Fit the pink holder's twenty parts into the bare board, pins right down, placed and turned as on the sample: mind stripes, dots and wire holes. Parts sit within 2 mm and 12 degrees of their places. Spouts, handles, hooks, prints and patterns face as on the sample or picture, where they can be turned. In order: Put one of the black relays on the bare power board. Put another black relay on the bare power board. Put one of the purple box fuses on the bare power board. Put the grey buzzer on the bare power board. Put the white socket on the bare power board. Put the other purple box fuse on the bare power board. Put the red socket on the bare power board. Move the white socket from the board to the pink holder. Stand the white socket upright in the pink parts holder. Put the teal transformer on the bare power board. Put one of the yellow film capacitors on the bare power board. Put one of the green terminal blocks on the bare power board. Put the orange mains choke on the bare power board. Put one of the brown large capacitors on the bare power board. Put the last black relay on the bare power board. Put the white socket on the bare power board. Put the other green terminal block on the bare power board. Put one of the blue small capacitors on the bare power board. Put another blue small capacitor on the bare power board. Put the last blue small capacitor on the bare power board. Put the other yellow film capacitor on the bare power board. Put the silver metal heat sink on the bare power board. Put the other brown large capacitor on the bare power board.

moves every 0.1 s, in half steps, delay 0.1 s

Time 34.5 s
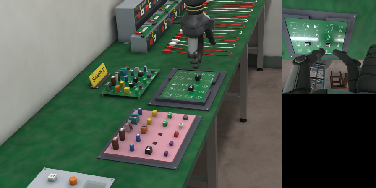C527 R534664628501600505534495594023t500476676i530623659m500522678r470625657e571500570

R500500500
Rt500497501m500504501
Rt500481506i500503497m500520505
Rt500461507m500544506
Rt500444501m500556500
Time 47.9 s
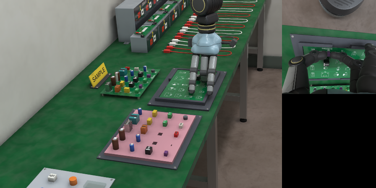C527 R542682624497600493470492405008t500482658i530613666m500514660r470614665e580506604

Rt500495500i500504497m500506500r500504497
Rt500496500i500508494r500507495
Ri500509493r500508494
Ri500507494r500507495
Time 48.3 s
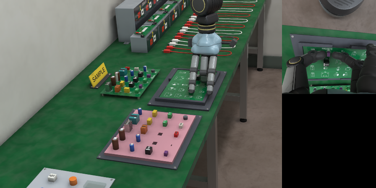C527 R542682624497600493470492405018t500478658i530619661m500520660r470620661e580506604

Ri500505496r500505496
hold
hold
R500496500r500503498
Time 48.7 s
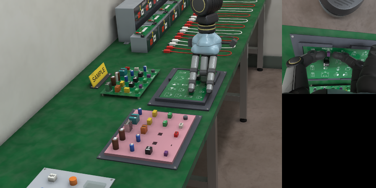C527 R542682624497600493470492405019t500478658i530625657m500520661r470622659e580506604

R500488500
R499478496500498500500r500502498
R494468483500494500500
R487464466500490500500
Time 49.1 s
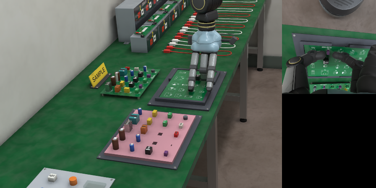C527 R541678622497600493472492404019t500478658i530624657m500520661r470625657e582503601

R478466440500482500500
R469474418502474499500
R462484403501468497500
R459492395501464497500
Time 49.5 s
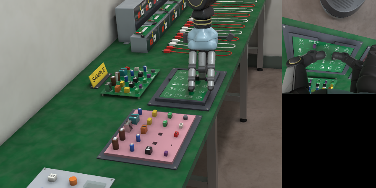C527 R535672607499600493488493401019t500478658i530624657m500520661r470625657e582499590

R459498394500464500500e472498446
R458500392500464500500e470500447
R459500394500464500500e471502449
R459502395500464500500e471504449
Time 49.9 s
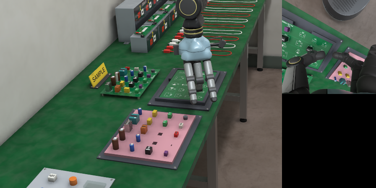C527 R527672584501600494515494401019t500478658i530624657m500520661r470625657e576498578

R460506397500466500500
R464512402500468500500
R470520421501474502500
R478526444501482502500
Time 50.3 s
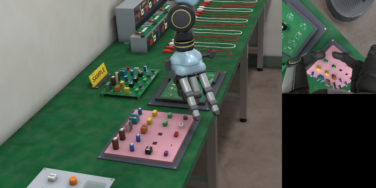C527 R520674564503600496537495407019t500478658i530624657m500520661r470625657e568501568

R488528470498490501500
R496526489
R500518500
R500510500
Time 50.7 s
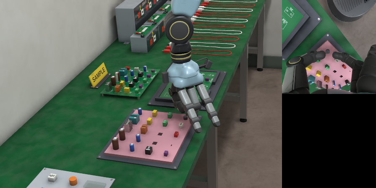C527 R518680560503600495541494409019t500478658i530624657m500520661r470625657e563504568

hold
hold
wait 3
R501502502
R499506503
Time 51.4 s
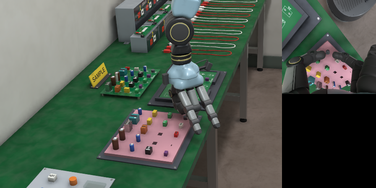C527 R518680560502600495541494409019t500478658i530624657m500520661r470625657e563505568

R499510503501500502500
R498514501
R500512500
R500508500
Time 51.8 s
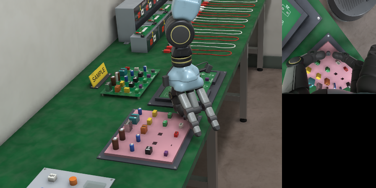C527 R518683560502600495541495409019t500478658i530624657m500520661r470625657e561506568

hold
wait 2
Rt500502500m500498500
Rt500505500m500494500
hold
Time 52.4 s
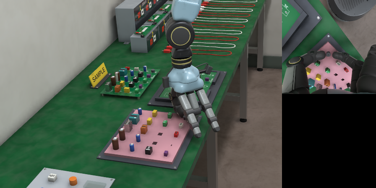C527 R518683560502600495541495409017t500478658i530624657m500519660r470625657e560506568

Rt500504500m500494499
Rt500499500m500499499
Rt500500499i500499501m500497498r500497503
Ri500497503r500494505
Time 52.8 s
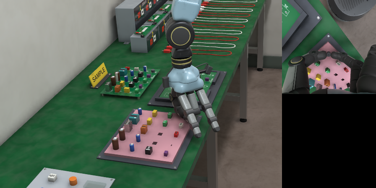C527 R518683560502600495541495409011t500481658i530624657m500515660r470625657e560506568

Rt500501499i500495504
Rr500496503
Ri500497503r500495504
Ri500495504r500495504
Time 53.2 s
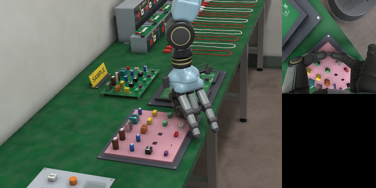C527 R518683560502600495541495409010t500481657i530619662m500514660r470618663e560507568

hold
R500496500i500497502
R500492500
R500480500i500498501m500498500
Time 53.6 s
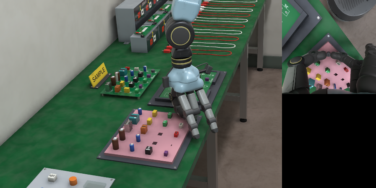C527 R518682560502600495541495409010t500481657i530615665m500514660r470614666e561506568

R501468502
R502458508
R508456516
R514464537
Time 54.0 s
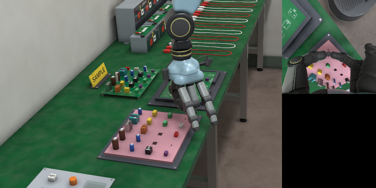C527 R518675562501600495541495409010t500481657i530613666m500514660r470614666e568501569

R524474560e535482524
R531486582
R537494595
R540500603
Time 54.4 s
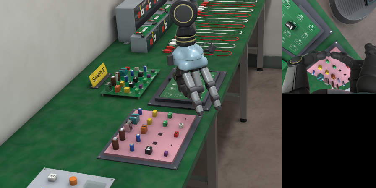C527 R524671578501600495541495409010t500481657i530613666m500514660r470614666e575498577

R540500603
R539500601
R542500602
R540500603
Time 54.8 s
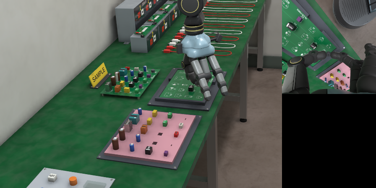C527 R533671599501600495541495409010t500481657i530613666m500514660r470614666e582498589

R540500603501500497500e524504542
R539500601
R539502599
R538508595
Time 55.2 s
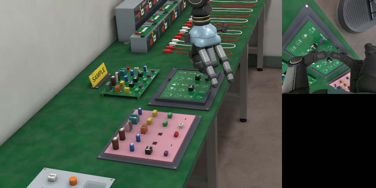C527 R541671620502600495541494409010t500481657i530613666m500514660r470614666e588499600

R534516584
R522526560
R514532537
R506530517
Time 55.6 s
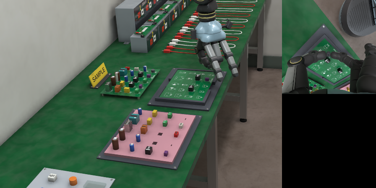C527 R546676634502600495541494409010t500481657i530613666m500514660r470614666e590504609

R502526506
R500518500
R499512498
hold
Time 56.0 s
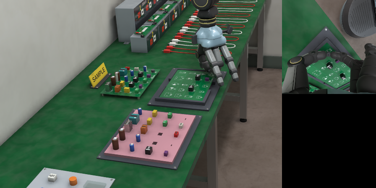C527 R546680635502600495541495409010t500481657i530613666m500514660r470614666e587506612

hold
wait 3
R501500502
hold
R501502502501500502500
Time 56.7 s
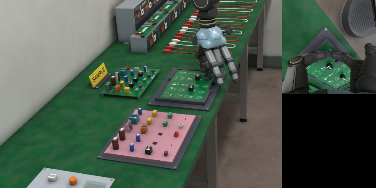C527 R546680635502600495541495409010t500481657i530613666m500514660r470614666e587506612

hold
R500502500
R500504500
R500506500
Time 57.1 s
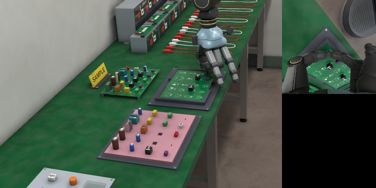C527 R546681635502600496541495409010t500481657i530613666m500514660r470614666e587507612

R500506500
R500504500
hold
hold
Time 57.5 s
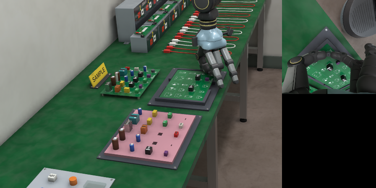C527 R546682635501600496541496409010t500481657i530613666m500514660r470614666e587507613

hold
Rt500501500
Rt500500499m500499500
Rt500499500m500501500
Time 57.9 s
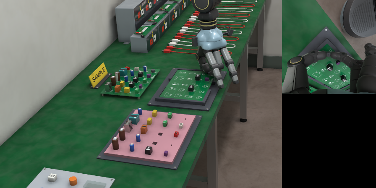C527 R546682635501600496541496409010t500481658i530613666m500514660r470614666e586507613

hold
Rt500498500m500502500
Rm500502500
Rt500495500m500504500
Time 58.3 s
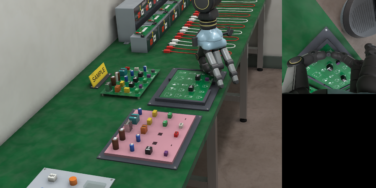C527 R546682635502600496541496409013t500479657i530613666m500516661r470614666e586507613

Rt500497500i500506496m500505499r500505496
Rt500499500i500508494r500508494
Ri500508493r500508493
Ri500506495m500501500r500506495
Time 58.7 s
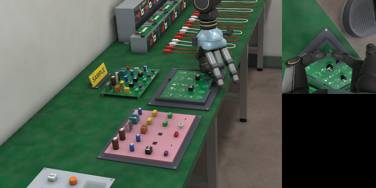C527 R546682635502600496541495409021t500477657i530619662m500521660r470620661e586507613

Rr500503497
R500494500i500503498r500505496
R499486498
R496476487500504500500
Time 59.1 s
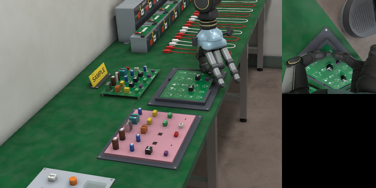C527 R546681635502600496541495409021t500477657i530625657m500521660r470623659e587506612

R488466470500508500500r500501499
R478462446500514500500e496470444
R470466421500522500500
R463476405497526499500
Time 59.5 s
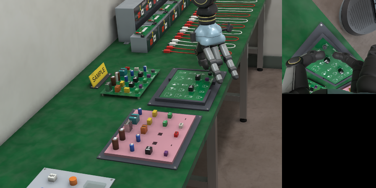C527 R543674627501600496534496406021t500477657i530625657m500521660r470625657e587501602

R461488399497528499500
R460496397497528499500
R459498394498528501500
R459500394498530501500
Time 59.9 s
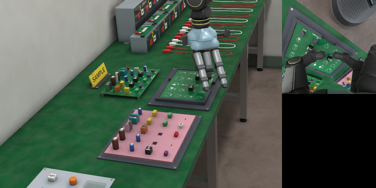C527 R535672606501600495514495401021t500477657i530625657m500521660r470625657e581498589

R461502395498530501500e468498435
R459500395498528501500e470498434
R459498395498528501500e472500435
R459500395496528501500e475502437
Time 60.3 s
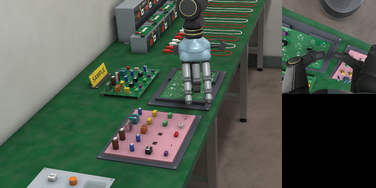C527 R527672583500600494492494400021t500477657i530625657m500521660r470625657e574498574

R459500395496528501500
R460502397498528501500
R461506401498528501500
R467514412498524501500
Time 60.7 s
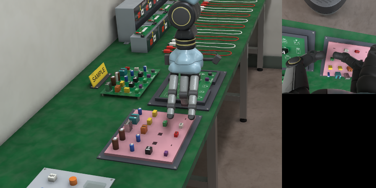C527 R519672564498600493474493404021t500477657i530625657m500521660r470625657e571499563

R474520433498518501500
R484524457498510501500
R494526481498504501500
R498522494499502503500
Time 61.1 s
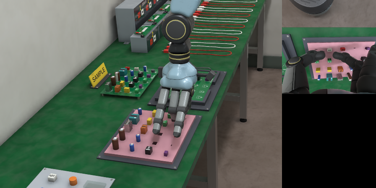C527 R514677549497600493460492408021t500477657i530625657m500521660r470625657e564503553

R500514500
R500506500
hold
hold
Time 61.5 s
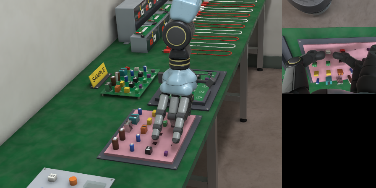C527 R513679548496600492460492409021t500477657i530625657m500521660r470625657e562504554

hold
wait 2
R500504500
R499506503
R499512503
